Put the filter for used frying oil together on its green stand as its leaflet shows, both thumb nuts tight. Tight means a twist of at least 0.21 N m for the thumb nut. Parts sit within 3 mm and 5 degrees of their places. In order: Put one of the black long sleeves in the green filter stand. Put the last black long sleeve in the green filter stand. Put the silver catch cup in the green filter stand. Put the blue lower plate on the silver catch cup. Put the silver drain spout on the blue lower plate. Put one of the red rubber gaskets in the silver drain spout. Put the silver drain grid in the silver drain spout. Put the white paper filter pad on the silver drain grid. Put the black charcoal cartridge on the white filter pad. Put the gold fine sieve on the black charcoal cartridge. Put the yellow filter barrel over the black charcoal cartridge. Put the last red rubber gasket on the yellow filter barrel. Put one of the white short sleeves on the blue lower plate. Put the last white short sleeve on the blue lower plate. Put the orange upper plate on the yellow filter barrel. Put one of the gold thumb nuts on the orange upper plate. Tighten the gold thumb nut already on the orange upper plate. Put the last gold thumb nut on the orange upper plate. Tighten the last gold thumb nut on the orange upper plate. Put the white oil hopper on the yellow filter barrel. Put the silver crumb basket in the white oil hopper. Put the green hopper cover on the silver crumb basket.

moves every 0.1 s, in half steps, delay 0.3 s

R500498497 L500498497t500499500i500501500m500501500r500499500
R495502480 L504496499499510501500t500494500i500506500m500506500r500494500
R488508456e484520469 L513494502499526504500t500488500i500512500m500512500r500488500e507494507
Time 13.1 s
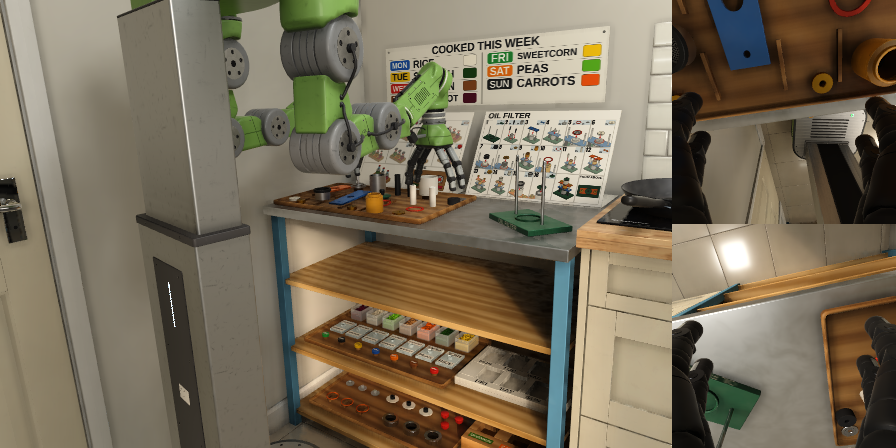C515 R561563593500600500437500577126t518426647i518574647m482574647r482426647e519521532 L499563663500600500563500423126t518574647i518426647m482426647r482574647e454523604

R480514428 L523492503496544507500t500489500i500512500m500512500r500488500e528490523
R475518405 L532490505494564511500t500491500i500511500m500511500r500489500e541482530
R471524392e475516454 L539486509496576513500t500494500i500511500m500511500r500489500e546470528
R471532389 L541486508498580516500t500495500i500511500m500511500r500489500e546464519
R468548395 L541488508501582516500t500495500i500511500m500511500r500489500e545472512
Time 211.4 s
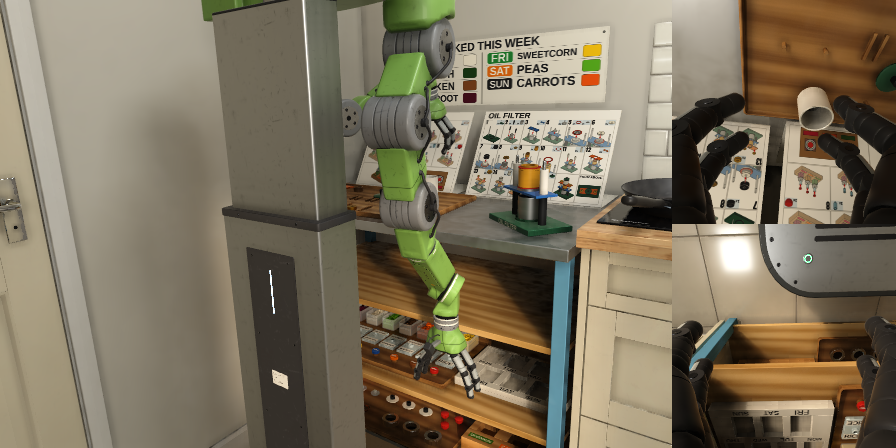C515 R560682550500600500424500565126t518426647i518574647m482574647r482426647e534559510 L572549654513597521417499556071t519547647i518460647m482461647r482539647e503520607

L412534581492504506500
L414532580493504504500
L414532580494502506500
L414532580494502506500
L414534580494502506500
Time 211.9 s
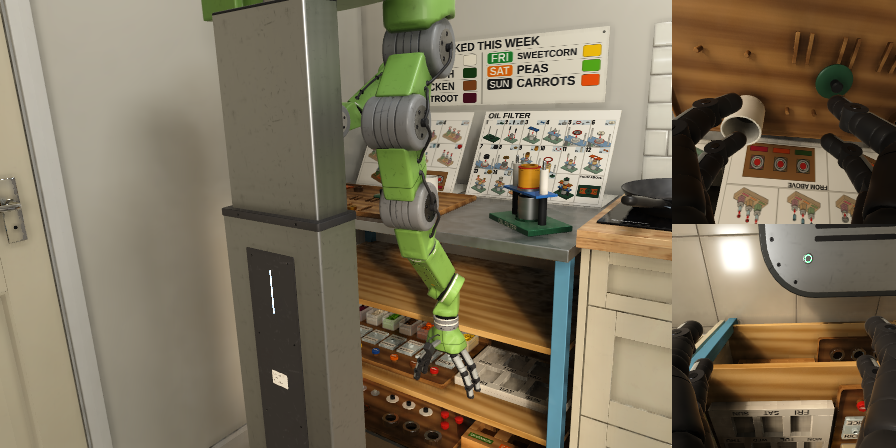C515 R560682550500600500424500565126t518426647i518574647m482574647r482426647e534559510 L550557675509599513419499558068t519542647i518458647m482459647r482542647e494523615

L414534580494502506500
L414534580494502506500
L415532581494504506500
L415532581494504506500
L415532578496502508500
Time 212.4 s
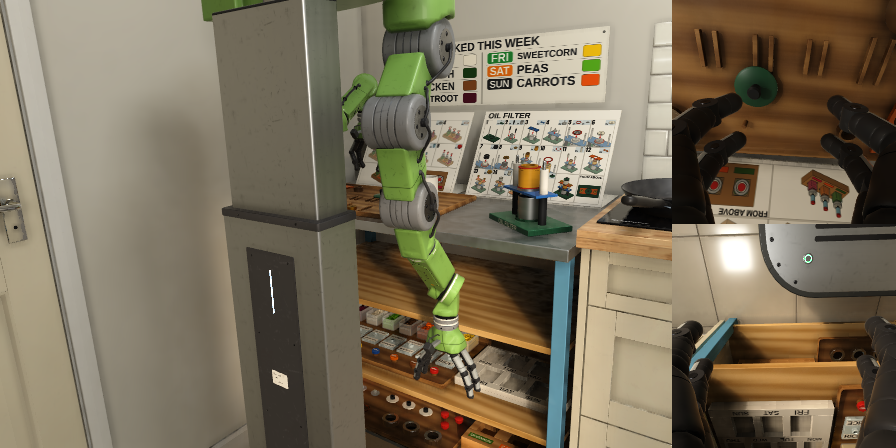C515 R560682550500600500424500565126t518426647i518574647m482574647r482426647e534559510 L527566696504600506420500560068t519542647i518458647m482458647r482542647e489524627

L415534578496502508500
L419532576494502506500
L427526568496502505500
L442520553499502506500
L460512537501502504500
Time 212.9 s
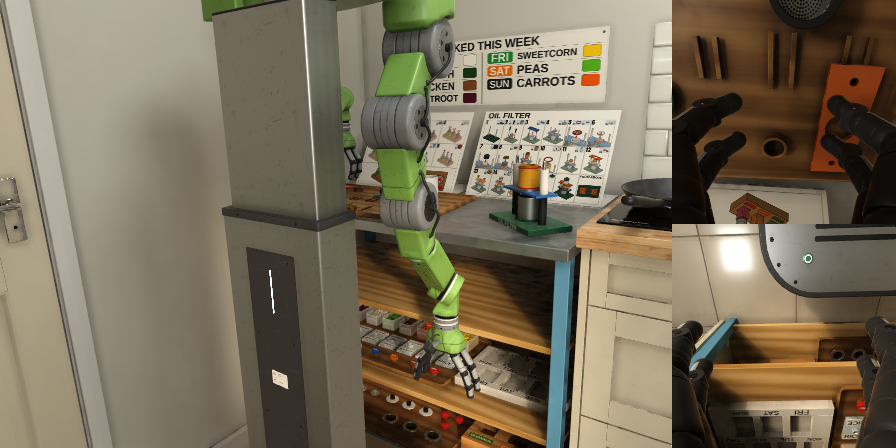C515 R560682551500600500424500565126t518426647i518574647m482574647r482426647e534559510 L503576719499600498422500563068t519542647i518458647m482458647r482542647e484522644

L475508524
L491502511
hold
hold
L501498497
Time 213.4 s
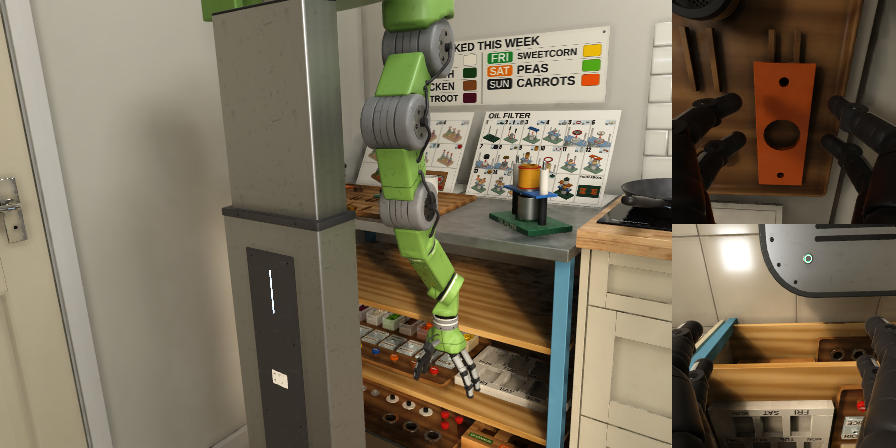C515 R560682551500600500424500565126t518426647i518574647m482574647r482426647e534559510 L490581730496600495423500564068t519542647i518458647m482458647r482542647e480517657

hold
hold
L502498496
L504498495
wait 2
L501496497
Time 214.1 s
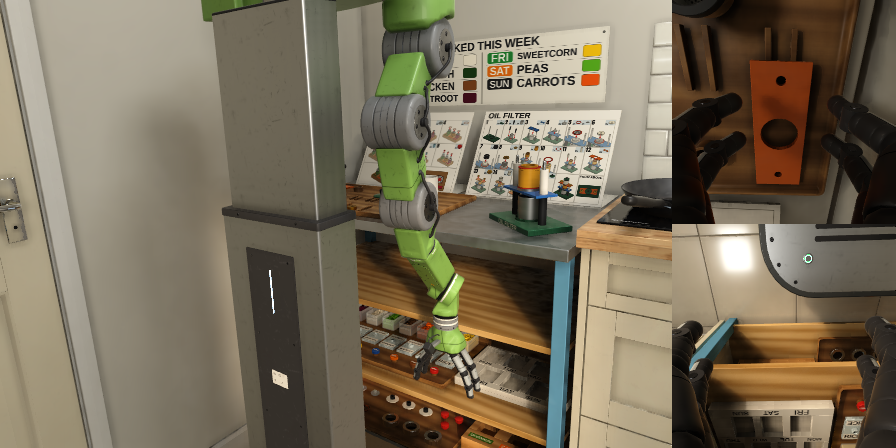C515 R560682551500600500424500565126t518426647i518574647m482574647r482426647e534559510 L490581731495600496423499564068t519542647i518458647m482458647r482542647e480517657

hold
L501508497
L501530497501502497500
L502542496
L501540497
L502526499
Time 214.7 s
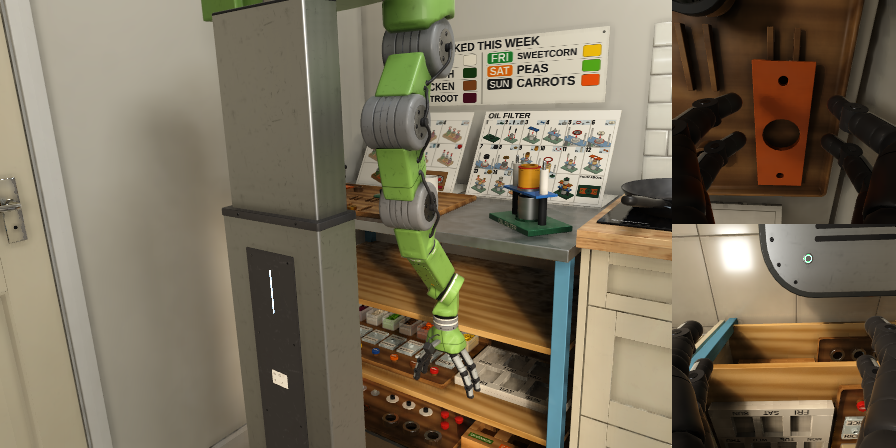C515 R560682551500600500424500565126t518426647i518574647m482574647r482426647e534559510 L491583730496600496423499564068t519542647i518458647m482458647r482542647e480518657

hold
Lt500497500i500503500m500503500r500497500
L499502496t500492499i500508499m500508500r500491500
Lt500488500i500512500m500512500r500488500
Lt500489500i500511500m500512500r500488500
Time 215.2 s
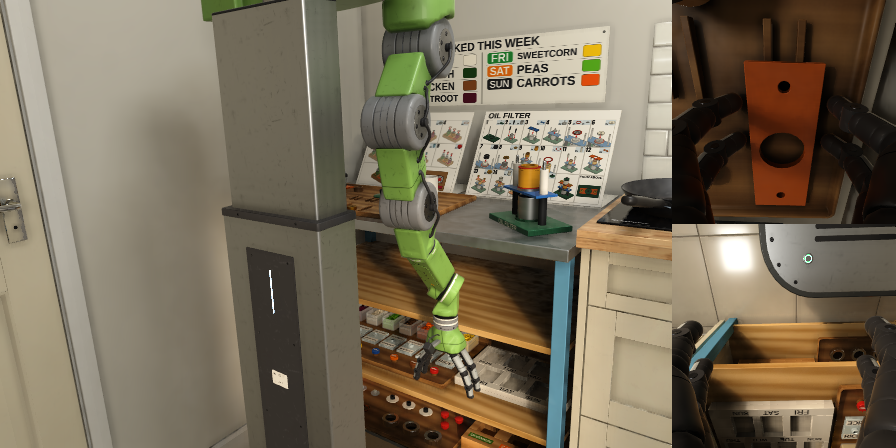C515 R560682550500600500424500565126t518426647i518574647m482574647r482426647e534559510 L491590731497600496424500565068t519542647i518458647m482459646r482542646e480520657

Lt500495499i500509499m500508499r500492499
Lt500486496i500522494m500520495r500481495
Lt500477493i500534489m500532490r500469490
Lt500477493i500534489m500533490r500468490
L499502496i500533489m500532490
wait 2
L499498496
L499490496
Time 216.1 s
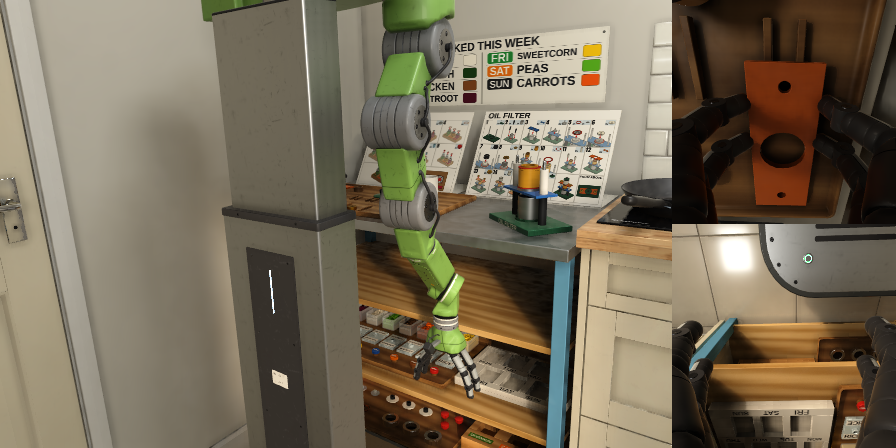C515 R560682551500600500424500565126t518426647i518574647m482574647r482426647e534559510 L491590731497600496424500565052t519534646i518466646m482466646r482534646e480521657

L501468494
L506442491
L523420470500496500500
L542410448500492500500
L564428426500488500500
L577452410500484500500
L586470402499484498500
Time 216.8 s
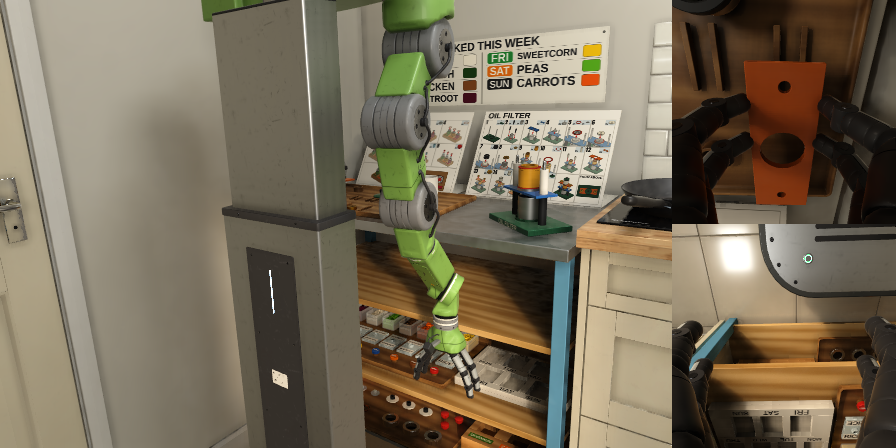C515 R560682551500600500424500565126t518426647i518574647m482574647r482426647e534559510 L493580728497600496423500564052t519533646i518466646m482466646r482534646e480518655

L586474402499484498500
L586478402497484499500
L585478400497482499500
L585478400497482499500
L585476400499484498500
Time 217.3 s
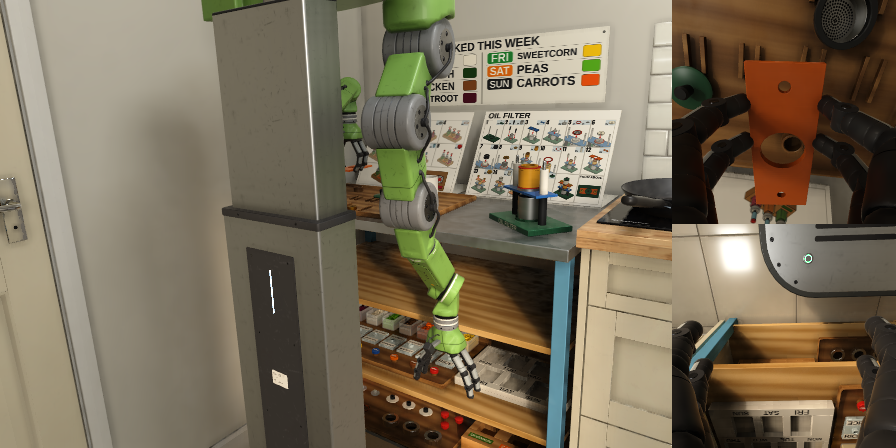C515 R560682550500600500424500565126t518426647i518574647m482574647r482426647e534559510 L512568707498600498415499553052t519533646i518466646m482466646r482534646e486518637

L584478403499484498500
L586478402499484498500
L586478402499484498500
L586476402499484498500
L583478401499484498500
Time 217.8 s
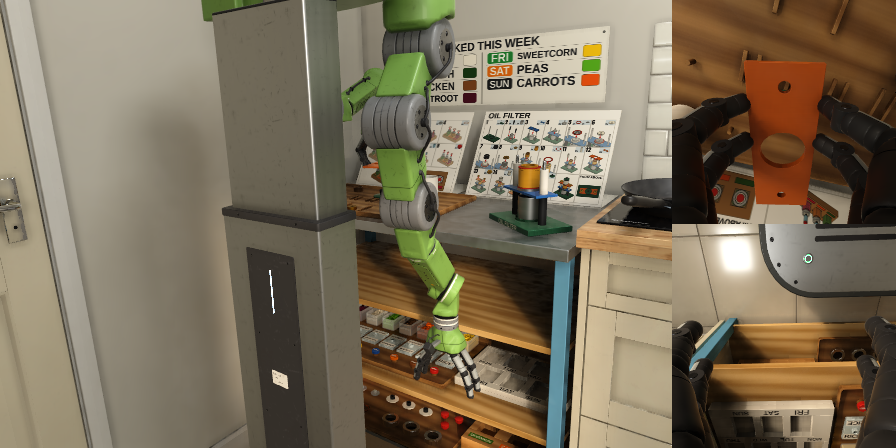C515 R560682550500600500424500565126t518426647i518574647m482574647r482426647e534559510 L534562682498600498408499540052t519533646i518466646m482466646r482534646e491514622

L583476401499482498500
L583478401499482498500
L586476402499484498500
L584478403499484498500
L584476403500484500500
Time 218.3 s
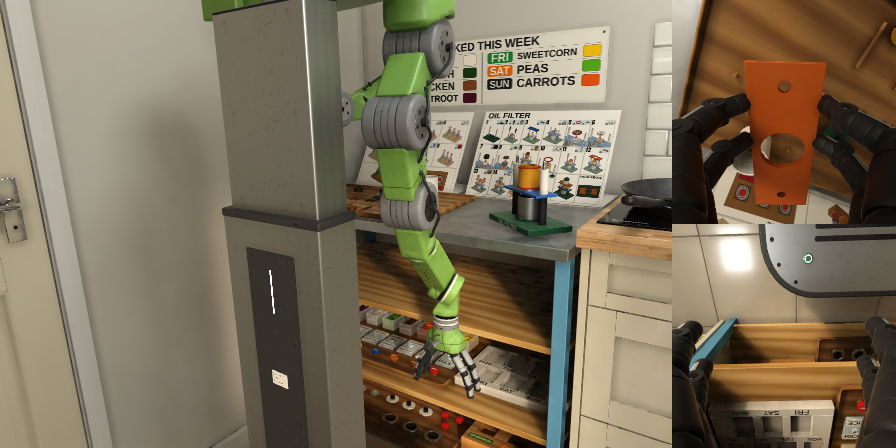C515 R560682550500600500424500565126t518426647i518574647m482574647r482426647e534559510 L556557657499600498403500526052t519533646i518466646m482466646r482534646e498514612

L583476401502484499500
L581476402501484497500
L582478404501484497500
L582476404501484497500
L582476404501484497500
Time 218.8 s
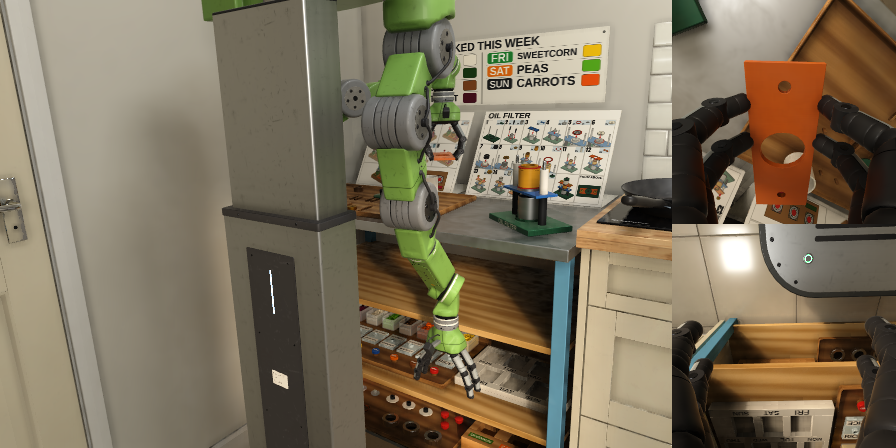C515 R560682550500600500424500565126t518426647i518574647m482574647r482426647e534559510 L578552633499600499401499512052t519533646i518466646m482466646r482534646e509507604

L581476405501484497500
L581476405501484497500
L581476402501484497500
L582476404501484497500
L579480406501484497500
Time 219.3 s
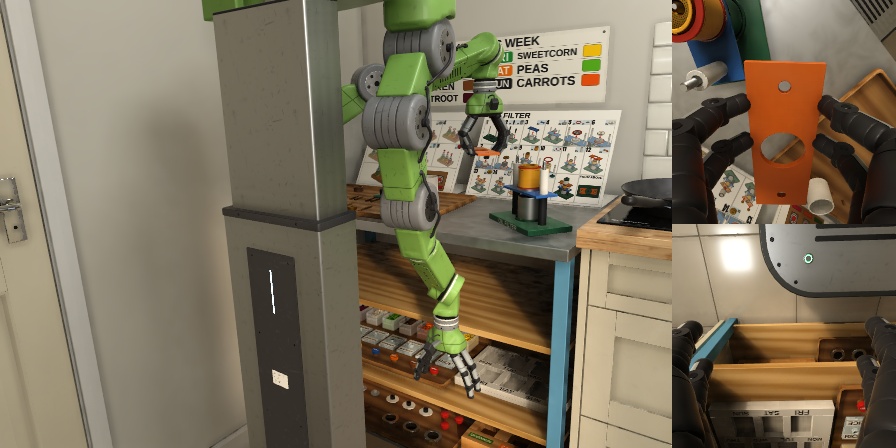C515 R560682550500600500424500565126t518426647i518574647m482574647r482426647e534559510 L600546608499600500400499497052t519533646i518466646m482466646r482534646e526499596

L563500424501486497500
L544518447501490494500
L520520477
L506506494499498496500
hold
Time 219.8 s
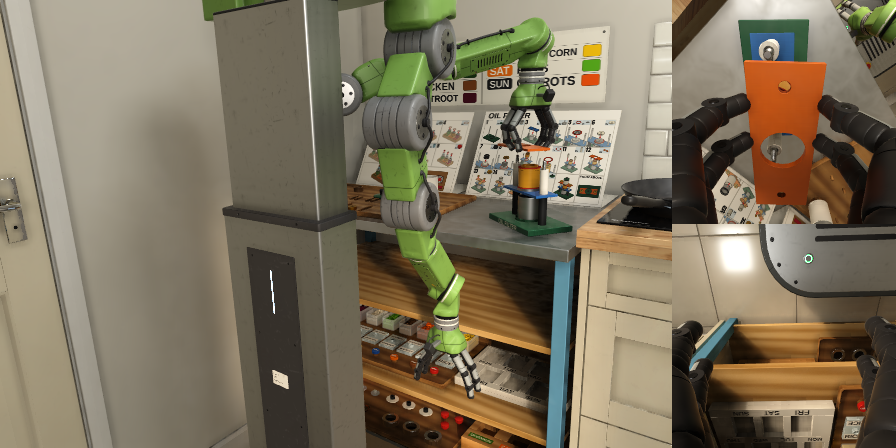C515 R560682550500600500424500565126t518426647i518574647m482574647r482426647e534559510 L620543584498600500402498483052t519533646i518466646m482466646r482533646e544487585

hold
hold
hold
hold
L495498503
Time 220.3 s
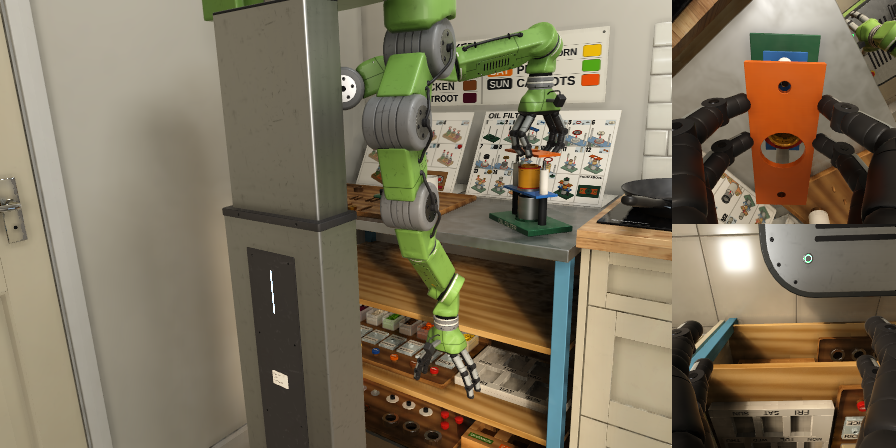C515 R560682550500600500424500565126t518426647i518574647m482574647r482426647e534559510 L623545581500600500402500480052t519533646i518466646m482466646r482534646e546488584

hold
hold
hold
hold
L496500498
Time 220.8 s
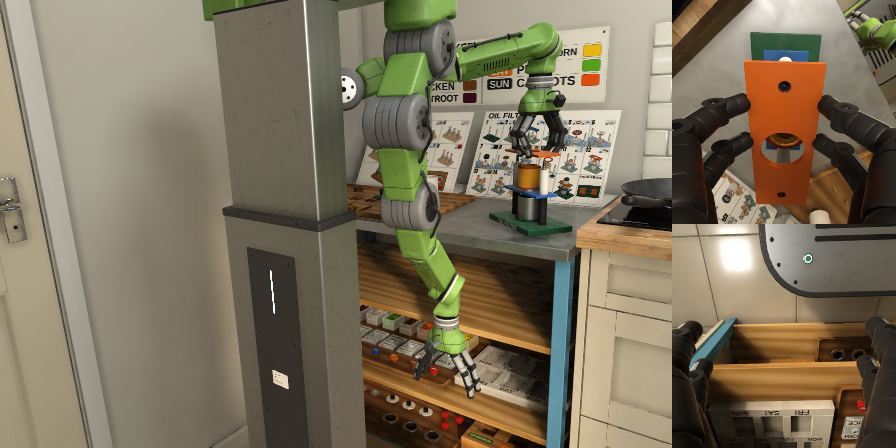C515 R560682550500600500424500565126t518426647i518574647m482574647r482426647e534559510 L623546582500600500402500480052t519533646i518466646m482466646r482534646e546488584

L496504498502500499500
L494508499e501518497
L494508499e501522497
Re499502498 L496510501e502522499
Re501498502 L497508499e503518498
Re502496503 L497508499e503518498
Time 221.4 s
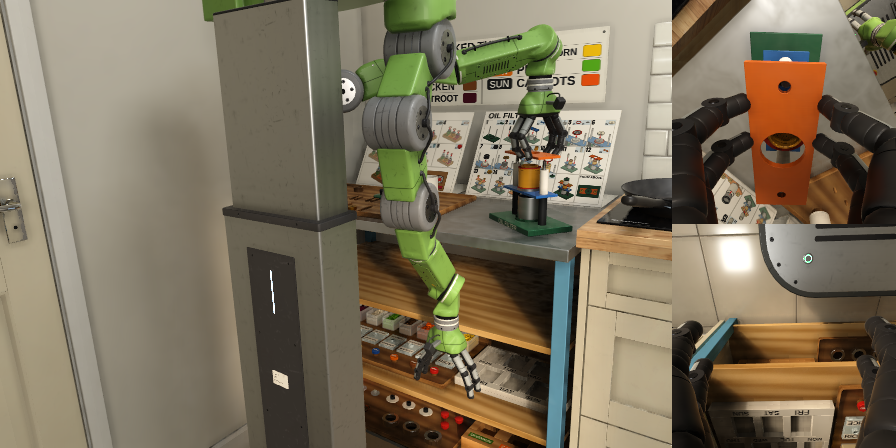C515 R560682550500600500424500565126t518426647i518574647m482574647r482426647e534559510 L623547581501600501402501480052t519533646i518466646m482466646r482534646e546490584

L497508499e502516499
Re500498500 L496508501e502514499
L496508501
L497508499
L497508499
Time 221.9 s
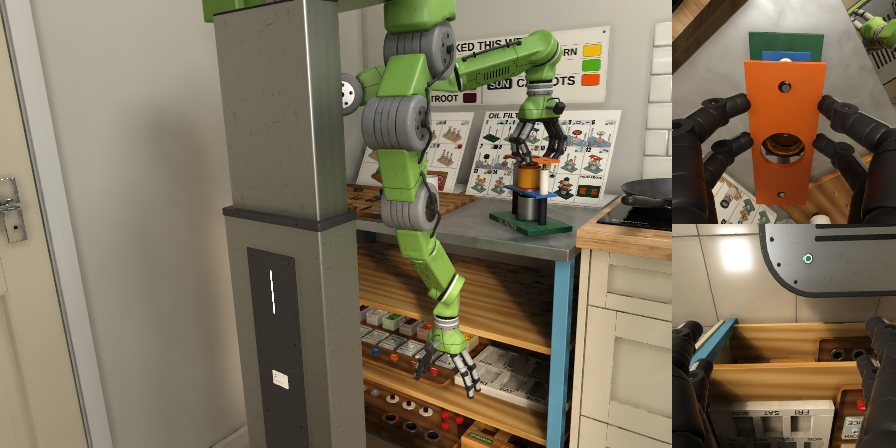C515 R560682550500600500424500565126t518426647i518574647m482574647r482426647e534559510 L623550581501600501402501480052t519533646i518466646m482466646r482534646e546495584

L497508499
L497508499
L497508499
L497508499
L497512499
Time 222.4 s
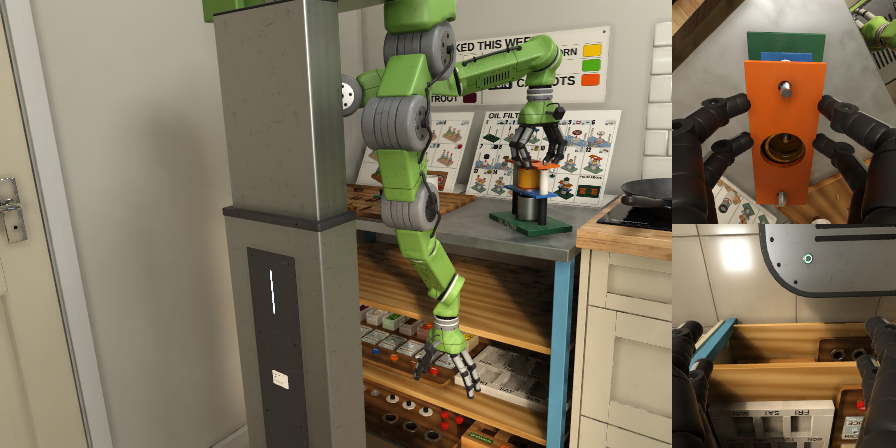C515 R560682550500600500424500565126t518426647i518574647m482574647r482426647e534559510 L623553581501600501402501480052t519533646i518466646m482466646r482534646e546497584

L497498499
hold
hold
hold
hold
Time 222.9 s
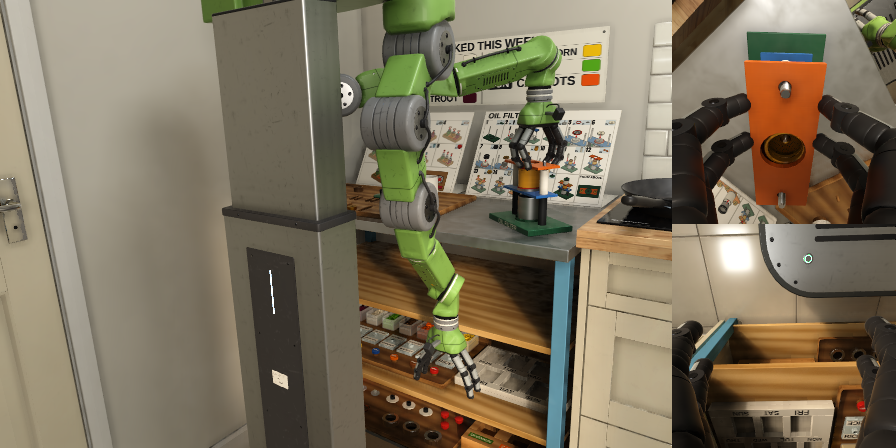C515 R560682550500600500424500565126t518426647i518574647m482574647r482426647e534559510 L623553581501600501402501480052t519534646i518466646m482466646r482534646e546497584

hold
Re507490510 L496504501502500499500
L497508502
L495510503
hold
L494508502
L494506499
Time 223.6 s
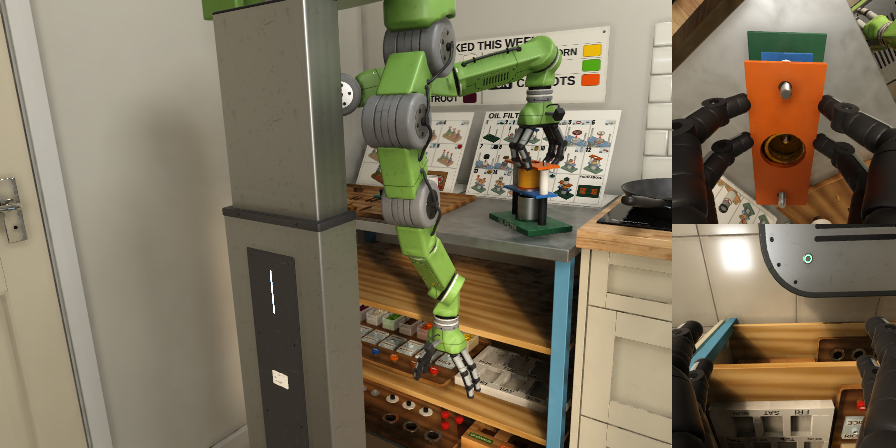C515 R560681550500600500424500565126t518426647i518574647m482574647r482426647e535557511 L623553581501600501402501480052t519534646i518466646m482466646r482534646e546497584

hold
L496506498
hold
L499506498
hold
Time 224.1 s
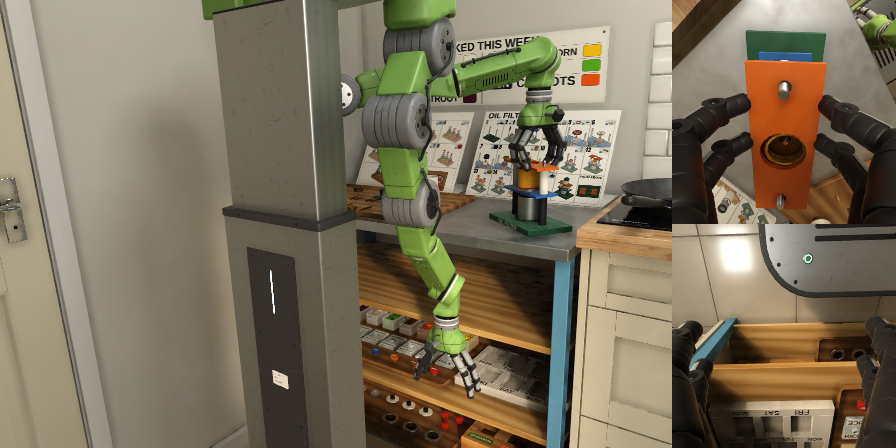C515 R560682550500600500424500565126t518426647i518574647m482574647r482426647e535558511 L623553581501600502402501480052t519534646i518466646m482466646r482534646e545498584

L500506500
L498506501500502500500
L497506502
hold
L496506501
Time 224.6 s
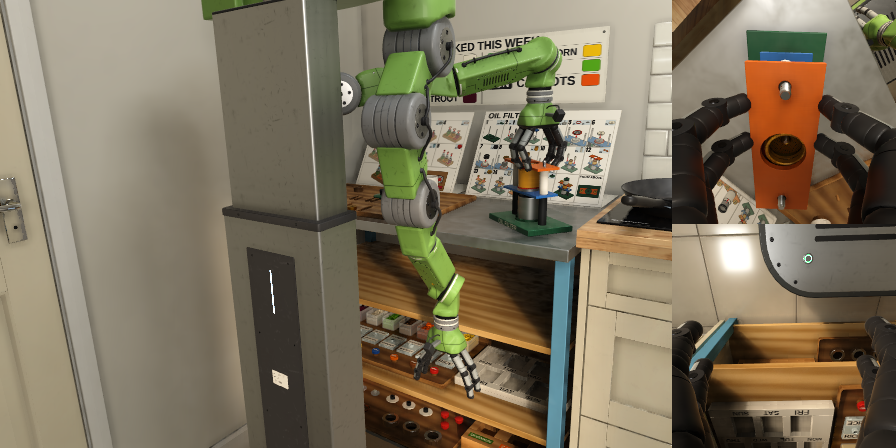C515 R560682550500600500424500565126t518426647i518574647m482574647r482426647e535558511 L623553581501600502402501480052t519534646i518466646m482466646r482534646e546497583

hold
L494506499
hold
hold
hold
L496502501t499480494i500531490m500528492r500472492
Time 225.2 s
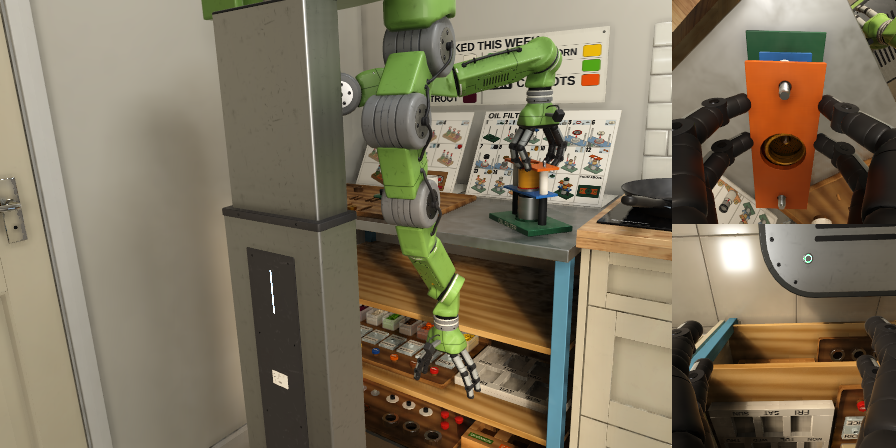C515 R560682550500600500424500565126t518426647i518574647m482574647r482426647e535558511 L623553581501600502402501481052t519534646i518466646m482466646r482534646e546497583

L496500501t500486497i500522494m500520496r500480496
Lt500495499i500508499m500507499r500493499
Lt501500500i500499500m500499500r500501500
Lt500501500i500499500
Lt500501500i500499500m500499500r500501500
Lt500502500i500499500m500499500r500502500
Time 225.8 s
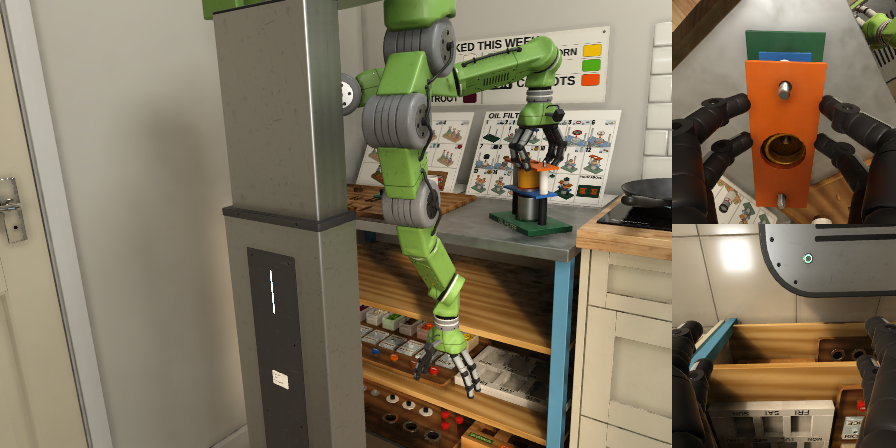C515 R560682550500600500424500565126t518426647i518574647m482574647r482426647e535558511 L623553581501600502402501481053t519535646i518465646m482465646r482535646e546497583

Lt500506500i500495500m500495500r500506500
Li500494500m500494500
Li500496500m500496500
hold
L497498502
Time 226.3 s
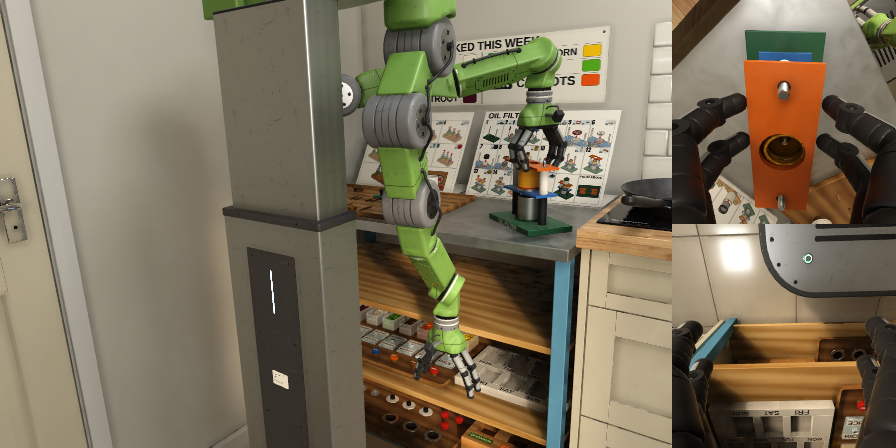C515 R560682550500600500424500565126t518426647i518574647m482574647r482426647e535558511 L623554581501600502402501481062t519539646i518461647m482461646r482539646e546498583

L493498519
L490500536498500501500
L490510538
L493522529
L494532513
L495538503
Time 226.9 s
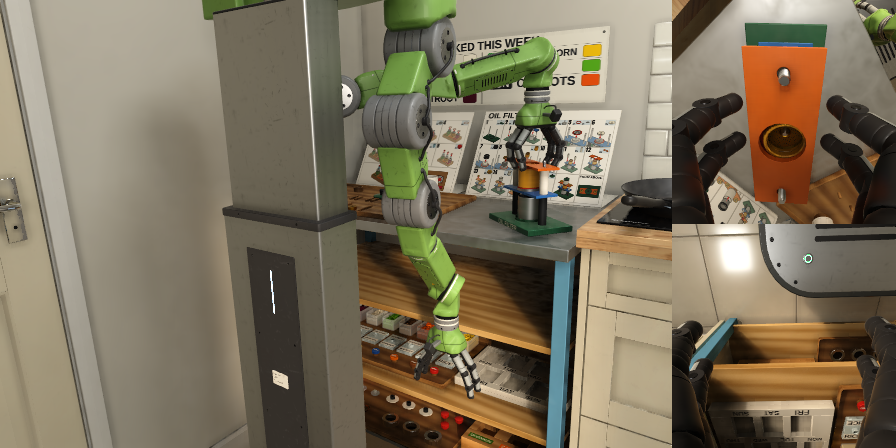C515 R560682550500600500424500565126t518426647i518574647m482574647r482426647e535558511 L622554585500600502402501481067t519542646i518459647m482458646r482541646e545498585

L496540501
L497536499
L497522499
hold
L497498499499500498500
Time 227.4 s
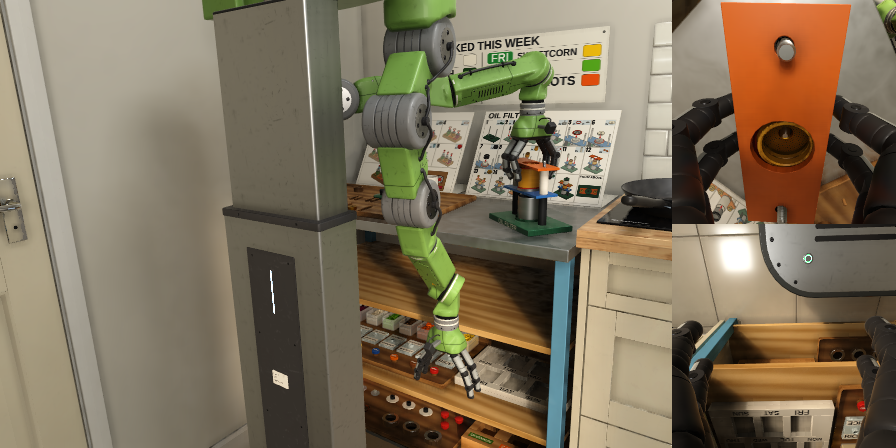C515 R560682550500600500424500565126t518426647i518574647m482574647r482426647e535558511 L622562589500600501402500481067t519542646i518459647m482458646r482542646e544503587

Lt500497500i500503500m500503500r500497500
Lt500491500i500508500m500509500r500491500
Lt500488500i500512500m500512500r500488500
Lt500488500i500512500m500512500r500488500
Lt500489500i500512500m500511500r500488500
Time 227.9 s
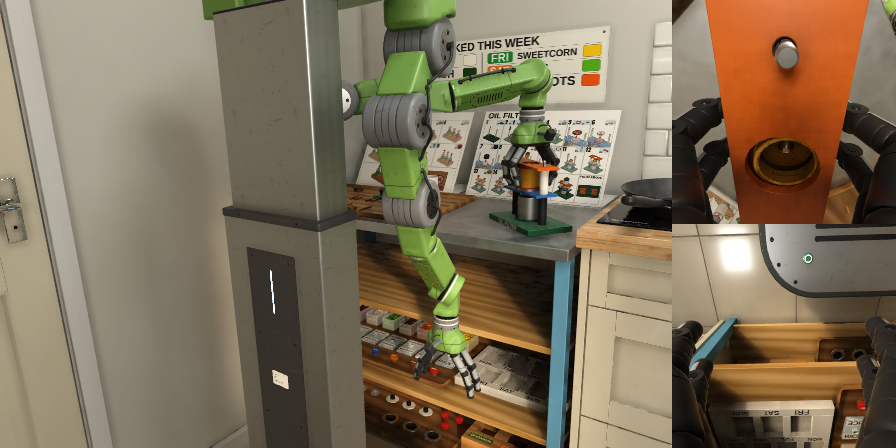C515 R560682550500600500424500565126t518426647i518574647m482574647r482426647e535558511 L622565589500600501402500481066t519541646i518459647m482459646r482541646e544505588

Lt500499500i500502500m500501500r500499500
Lt500498499i500505498m500505499r500495499
Lt500494498i500510497m500511497r500489497
Lt500490498i500515496m500515496r500484496
Lt500492498i500513496r500485496
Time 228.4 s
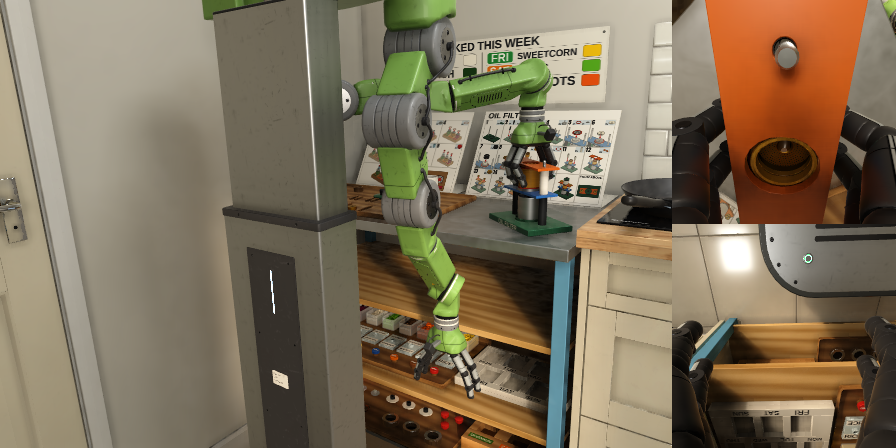C515 R560682550500600500424500565126t518426647i518574647m482574647r482426647e535558511 L622565589500600501402500481036t519526646i518474647m482472646r482528647e544505588

Lt499496499i500507498m500507498r500491498
hold
hold
Lt500496499m500508498
hold
L496496501
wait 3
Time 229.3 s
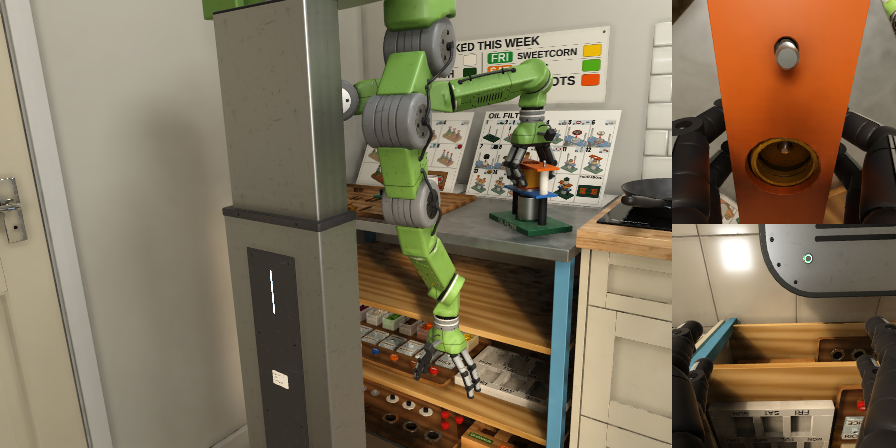C515 R560682550500600500424500565126t518426647i518574647m482574647r482426647e535558511 L622565589500600501402500481034t519525646i518475646m482474646r482527646e544505588

L499498498
hold
L498498497
L496498498
hold
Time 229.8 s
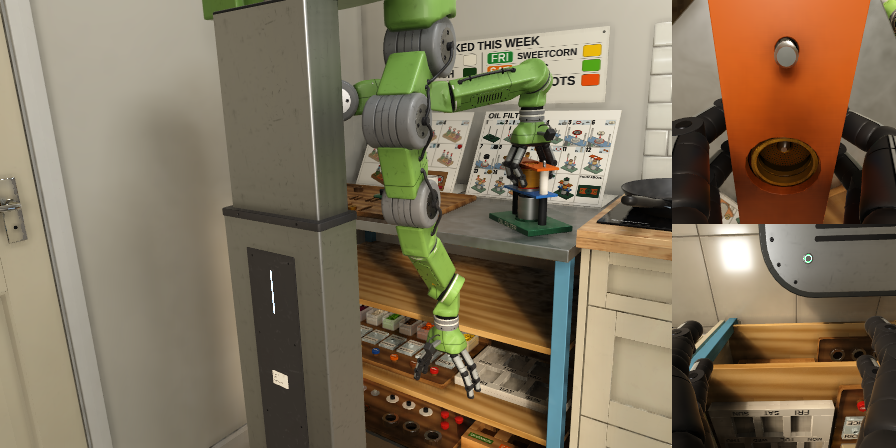C515 R560682550500600500424500565126t518426647i518574647m482574647r482426647e535558511 L622565589500600501402500481034t519525646i518475646m482474646r482527646e544505588

L496498498
hold
hold
hold
hold
hold
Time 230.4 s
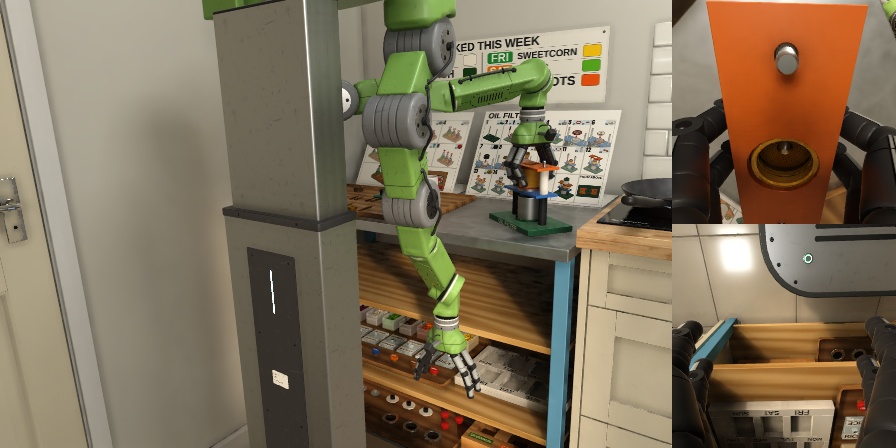C515 R560682550500600500424500565126t518426647i518574647m482574647r482426647e535558511 L622565588500600501402500481034t519526646i518475646m482474646r482527646e544505587

Lt500498499i500503499m500504499r500495499
Lt500501500i500501500m500501500r500499500
Li500499500m500499500r500501500
Lt500502500i500498500m500498500r500502500
Lt500502500i500498500m500498500r500502500
Lt500503500i500497500m500497500r500503500
Lt500508500i500491500m500491500r500508500
Lt500512500i500487500m500488500r500512500
Lt500511500
Lt500506501i500493501m500494501
Li500496501
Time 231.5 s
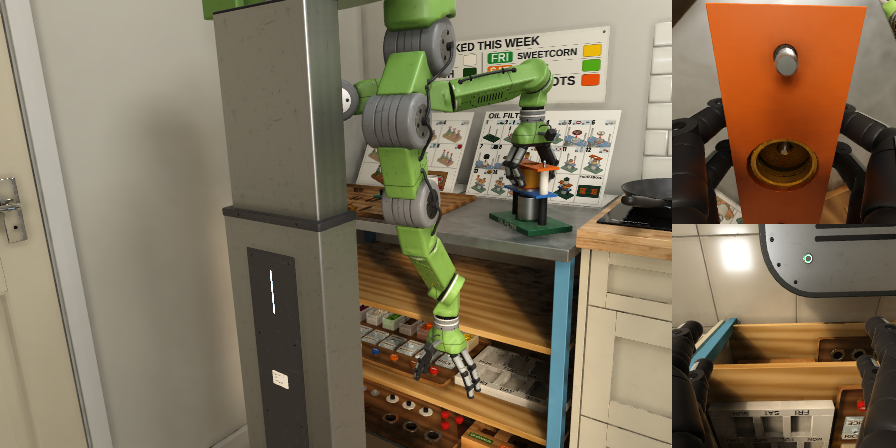C515 R560682550500600500424500565126t518426647i518574647m482574647r482426647e535558511 L622565588500600501402500481048t519533646i518468646m482467646r482533646e544505587

hold
L496484501t500501500
L496462501
L497436499
L497418499e507458500
L497418499e510462501
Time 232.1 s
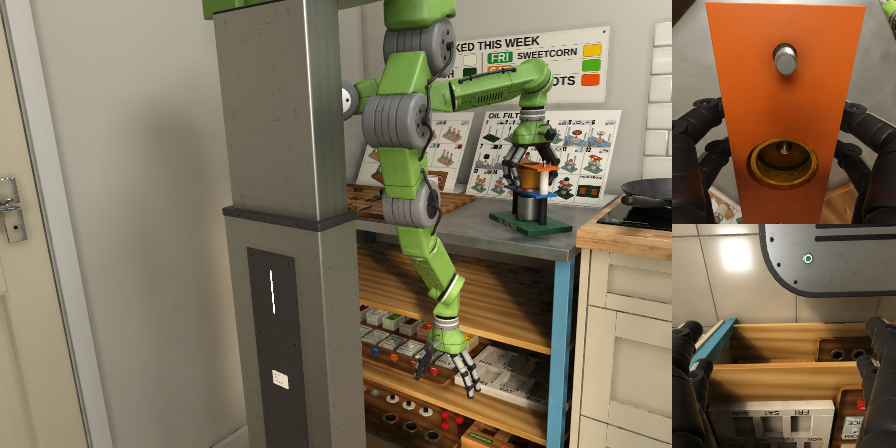C515 R560682550500600500424500565126t518426647i518574647m482574647r482426647e535558511 L622564588500600501402500481066t519541647i518458647m482459647r482541646e544505587

L497432499e508464502
L496454501e507472500
hold
L496494501
hold
